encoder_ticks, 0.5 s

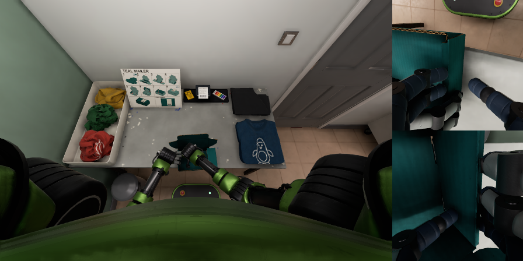R joints -46 0 71 -10 -67 -39, 364 112 44, 15 60 -78, -9 80 60, 9, tips 0 -8 144, 12 17 146, -12 20 146. L joints -20 -22 100 -21 -81 -62, 311 137 77, 12 -34 -93, -1 94 -34, 25, tips 0 22 146, 12 -20 145, -12 -21 147. Torso joints 838. Base. Head 0 65. Camera 92 1 1022, 43 0 -90, 0 -100 0
1523,2051,2861,1934,1283,1606,9,0,-8,144,12,17,146,-12,20,146,1817,1793,3189,1809,1124,1346,25,0,22,146,12,-20,145,-12,-21,147,838,0,0,2048,2049,2785

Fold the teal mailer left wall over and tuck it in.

1522,2052,2861,1934,1281,1606,0,0,-2,142,12,10,145,-12,15,145,1812,1808,3132,1807,1157,1372,27,0,22,145,12,-21,148,-12,-21,147,837,0,0,2048,2049,2783
